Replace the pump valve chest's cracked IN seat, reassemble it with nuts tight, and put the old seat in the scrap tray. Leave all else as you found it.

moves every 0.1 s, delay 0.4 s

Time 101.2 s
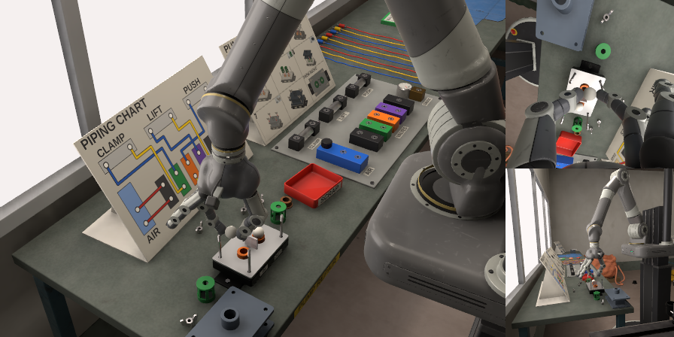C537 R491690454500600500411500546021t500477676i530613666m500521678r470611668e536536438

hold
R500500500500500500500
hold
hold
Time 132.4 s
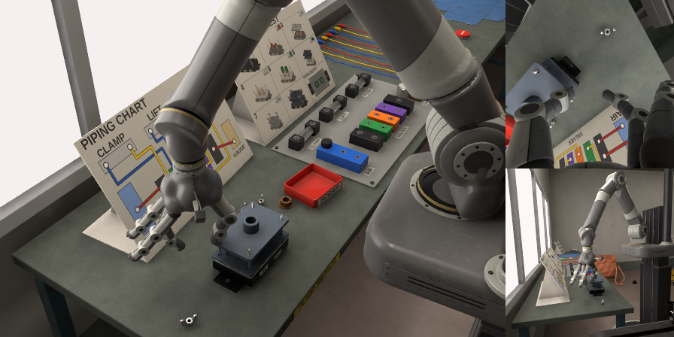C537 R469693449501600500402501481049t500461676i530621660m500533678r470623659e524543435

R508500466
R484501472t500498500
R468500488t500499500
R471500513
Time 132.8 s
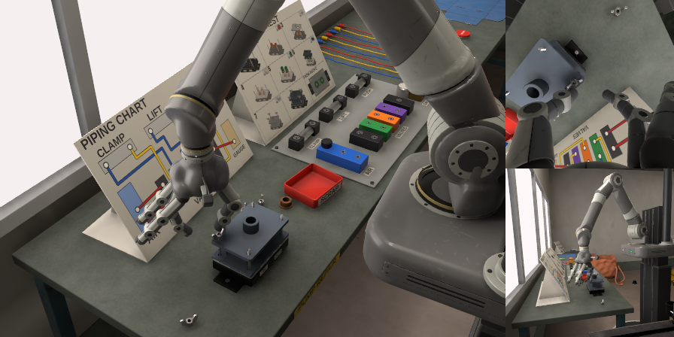C537 R477693457500600500402500482044t500466676i530625657m500533678r470623659e528541439

R485500532t500502500
R509500532t500503499
R530500521
R534500495
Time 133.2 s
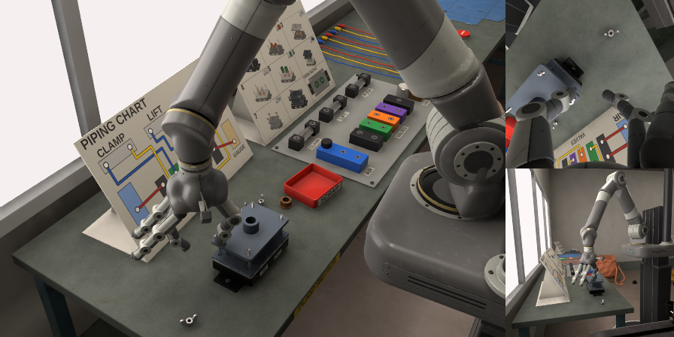C537 R469693448500600500402500481048t500462676i530625657m500534678r470623659e524544436

R524501474
R499501468t500497501
R477500474e488506482
R468500497
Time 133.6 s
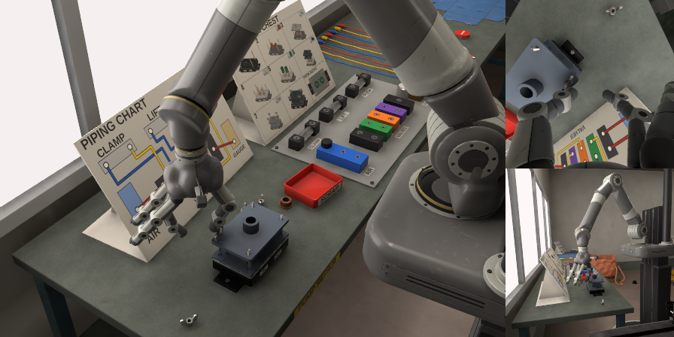C537 R475693458500600500402500482043t500467675i530625657m500534678r470623659e528541440

R472500520
R494500533
R517500533
R532500511
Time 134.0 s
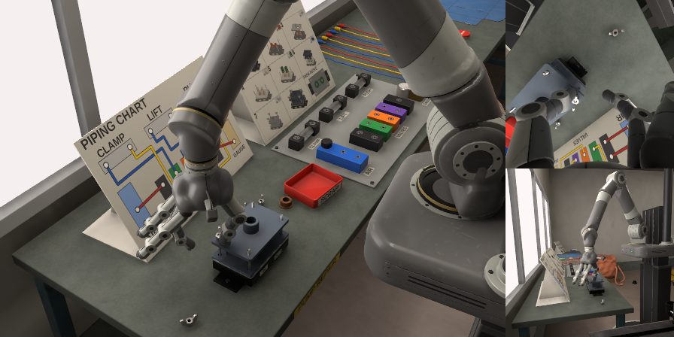C537 R472693447500600500402500481048t500462676i530625657m500534678r470623659e524543434

R533500487
R514501470
R492501467
R476501482t500499500
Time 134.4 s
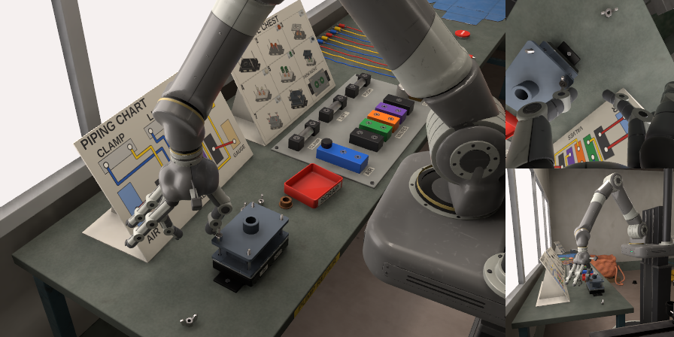C537 R472694459500600500402500482044t500466676i530625657m500534678r470623659e526542440

R471500501
R479500515
R490500521t500503499
R500499521t500503499
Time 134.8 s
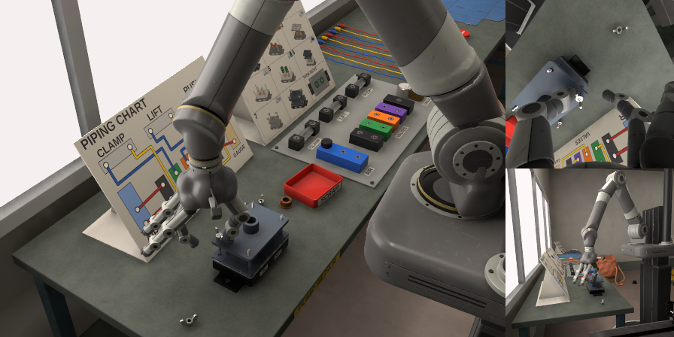C537 R475694448500600500402500481048t500462676i530625657m500534678r470623659e525542434

R505500517
R506501511
hold
Rt500495502
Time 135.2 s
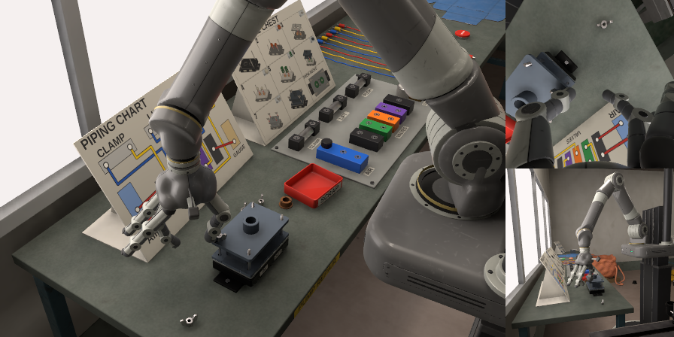C537 R467694453500600500402500482045t500465676i530625657m500534678r470623659e523544438

Rt500493502
Rt500492502
Rt500491502
Rt500491502
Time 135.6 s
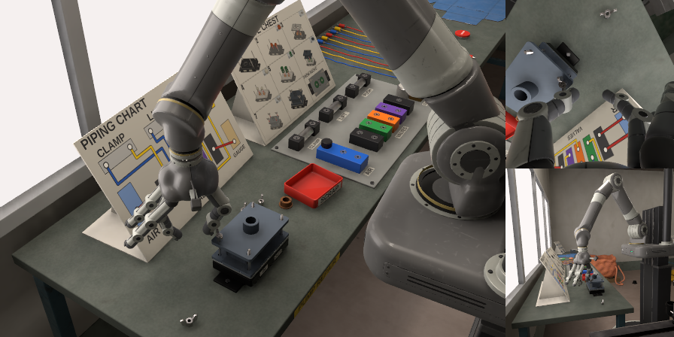C537 R468694456500600500402500482041t500469674i530625657m500534678r470623659e523544439

Rt500490502
Rt500490502
Rt500489502
hold
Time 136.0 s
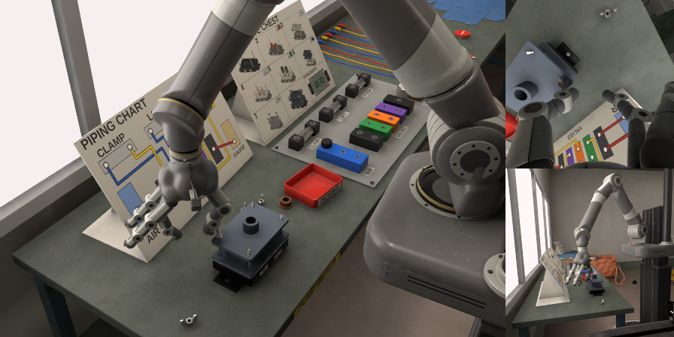C537 R468693456500600500402500482042t500468675i530625657m500534678r470623659e523544439

Rt500489502
hold
R503501501
R500500495t500490501
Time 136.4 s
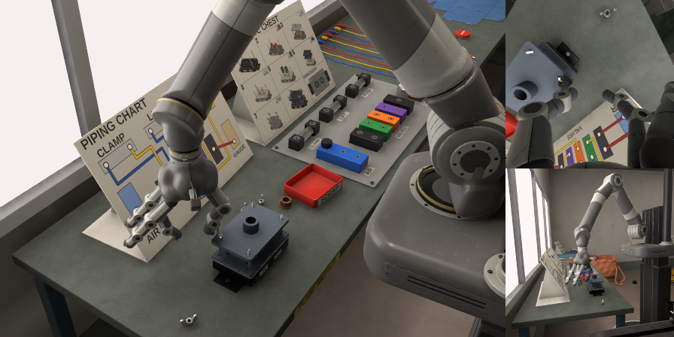C537 R468693456500600500402500482044t500466676i530625657m500534678r470623659e523544439

R498497489t500490501
R499490490
R500483497500502500500t500496500
R504482507500509500500t500504499
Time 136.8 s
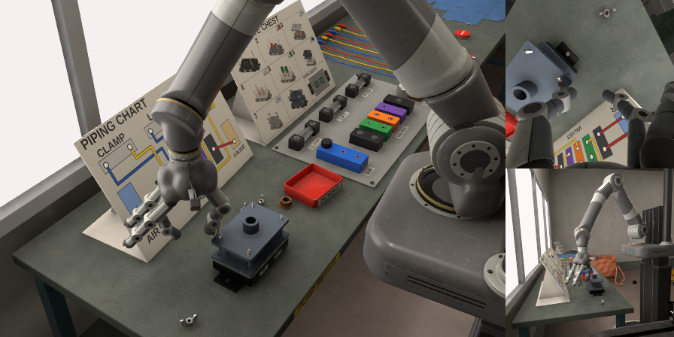C537 R468693456500600500402500482046t500464677i530625657m500534678r470623659e523544439

R508484515500517500500t500507499
R513491525500529500500t500508499
R518497532500539500500
R520500536500544500500
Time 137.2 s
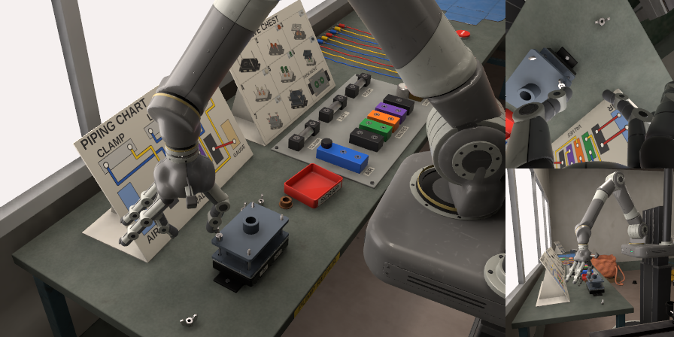C537 R468687454500600500401500487054t500457677i530625657m500534678r470623659e527541436

R521501537500546500500e500500501
R521502538500546500500e497503502
R521506537500545500500
R521519537500545500500
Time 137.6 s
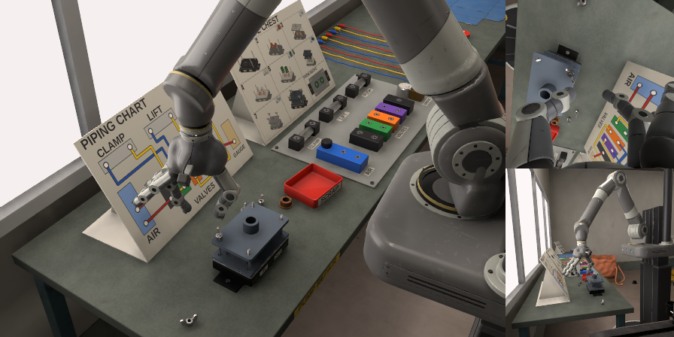C537 R475685467500600500409500541046t500464676i530625657m500534678r470623659e530539437

R521531538500545500500
R520540537501544500500
R519542534501541500500
R515534526501532500500
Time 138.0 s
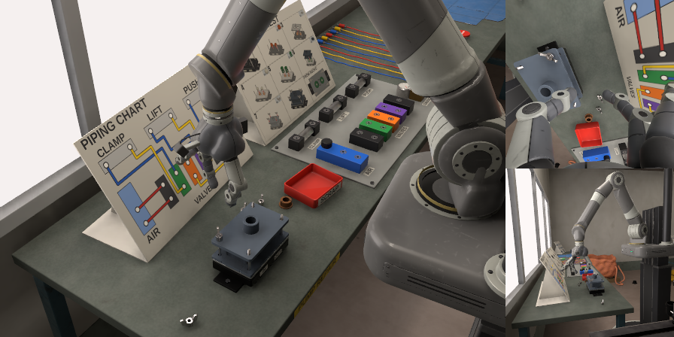C537 R485689483500600500459500591046t500464676i530625657m500534678r470623659e527542440

R509523518501521500500
R504511508501510501500
hold
hold
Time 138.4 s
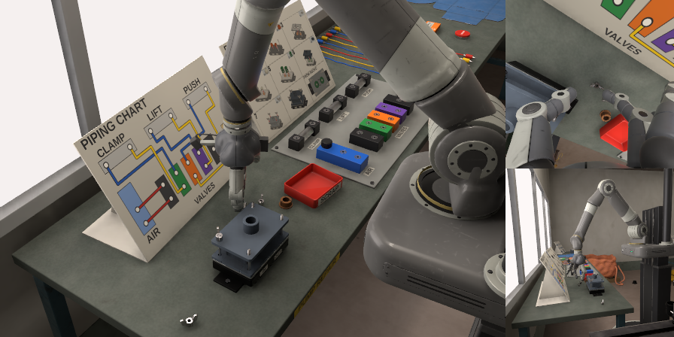C537 R493706498501600500519500598046t500464676i530625657m500534678r470623659e516554450

R500500499500499500500
hold
hold
hold
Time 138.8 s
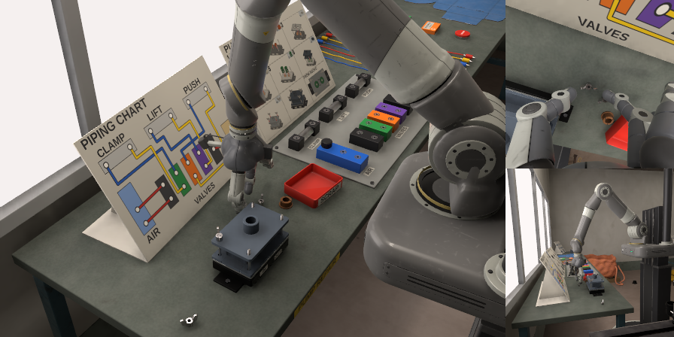C537 R494709500500600500528500596046t500464676i530625657m500534678r470623659e515556452

R499503499
R499507499
R499511500
R499513500t500505500m500495500r500502498
R500512500t500512500m500488500
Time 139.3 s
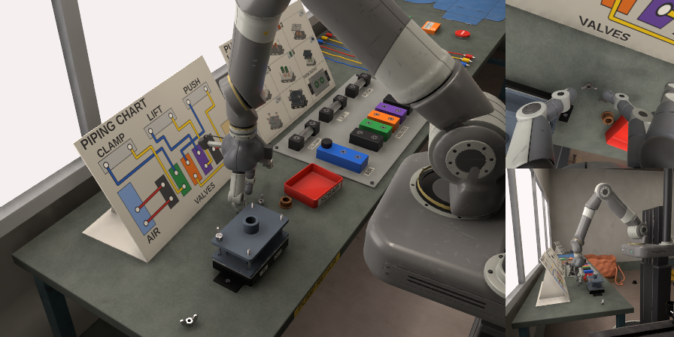C537 R494709500500600500527500596046t500464676i530625657m500534678r470623659e514556452

R500508500t500504499i500497502m500495499r500500499
Rt500503500i500499500m500497500r500502498
Rt500502499m500497499
Rt500504499i500497503m500494499r500501499
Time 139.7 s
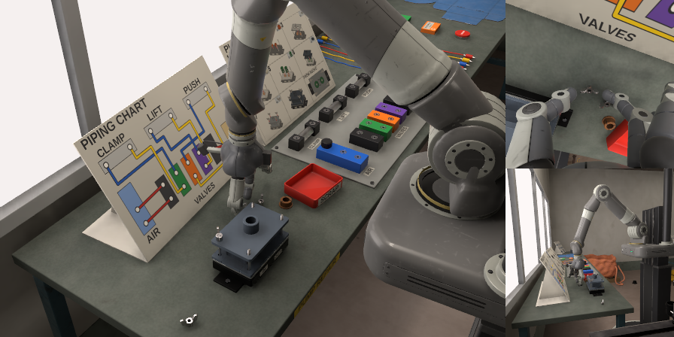C537 R493714500500600500527500596042t500466676i530625657m500531678r470623659e512559454

Ri500497503r500499501
Ri500495504r500498502
Ri500492506r500499501
R501499500r500499501
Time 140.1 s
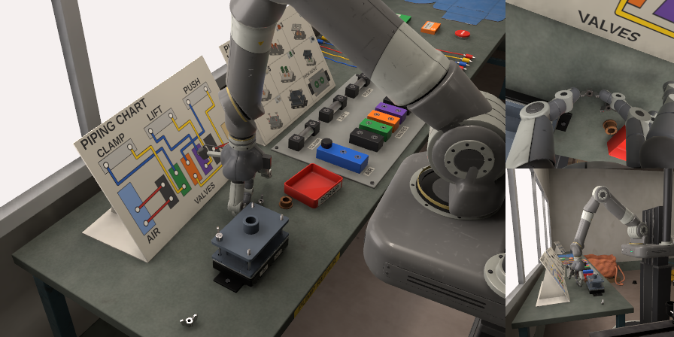C537 R493715500500600500527500596033t500470676i530623657m500527678r470621661e512560455

R501493500i500495504
R500484500i500495504r500499501
R500471499
R501460498
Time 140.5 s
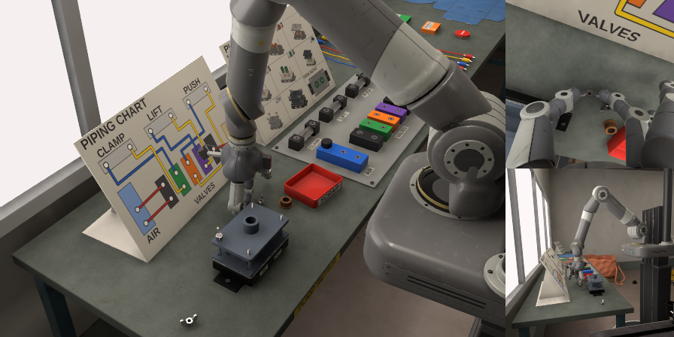C537 R493715500500600500527500596032t500470676i530618662m500526678r470618663e512560455

R507455490500498499500
R514455481500496499500
R522461468499494500500
R529470458499492499500
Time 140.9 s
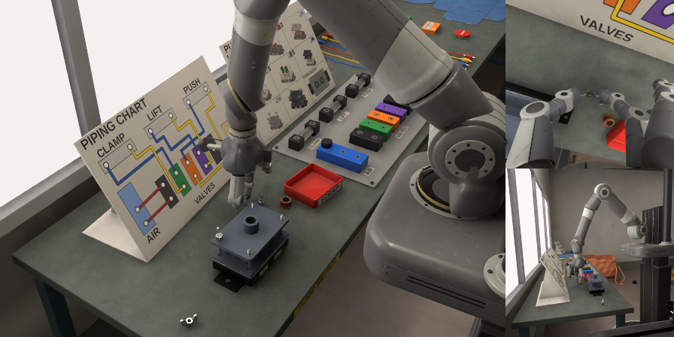C537 R494706500499600500527500596032t500470676i530611667m500526678r470617663e517552449

R532483455500491499500
R531495455500491499500
R525501464499493499500
R517503476499496499500
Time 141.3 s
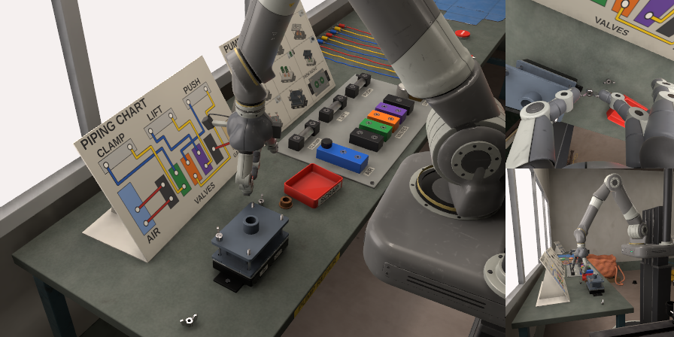C537 R501687489499600500520500598032t500470676i530611668m500526678r470617664e534537437

R508509488499498499500
R503513496
R500510500
R500503500
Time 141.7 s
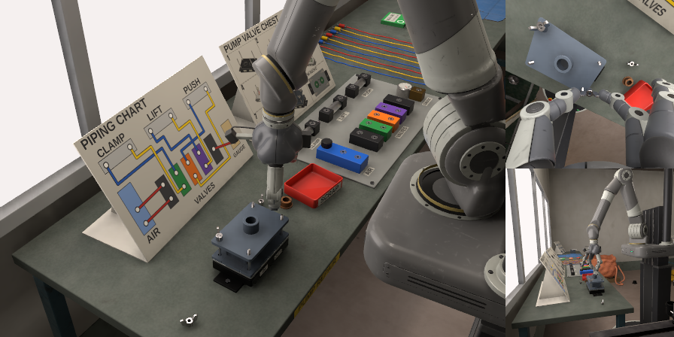C537 R512685473499600501510499600032t500470676i530611668m500526678r470617664e544531432

hold
hold
hold
R500503500
